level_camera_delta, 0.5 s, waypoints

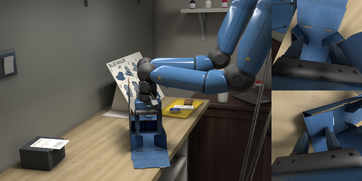R 38 472 1412, 2 89 -46, 3 -46 -89, 44. L 32 470 1224, -1 100 0, -100 -1 -3, 70. Base. Camera 541, -1 25 97, 100 3 0

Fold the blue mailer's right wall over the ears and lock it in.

R484533493550501510493 L501513499500500498501 B500500500
